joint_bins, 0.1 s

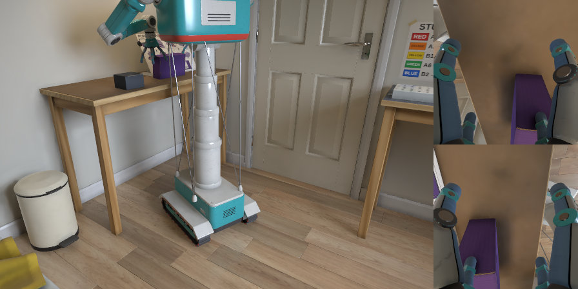R joints 56 42 -57 84 -108 87 76, 497 -214 931, -3 7 -100, -88 47 6, 126, tips 0 -73 123, 73 0 123, 0 73 123, -72 0 123. L joints 45 31 -51 107 -124 99 133, 395 115 929, 3 -9 -100, 45 89 -6, 126, tips 0 73 123, 73 0 123, 0 -73 123, -73 0 123. Torso joints 548. Base. Camera -1330 832 1133, 77 -52 -38, -56 -83 0

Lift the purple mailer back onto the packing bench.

130 125 127 120 128 127 125 254 128 128 128 128 128 128 128 128 128 128 128 128 129 128 128 124 128 126 125 255 128 128 128 128 128 128 128 128 128 128 128 128 128 128 128 128
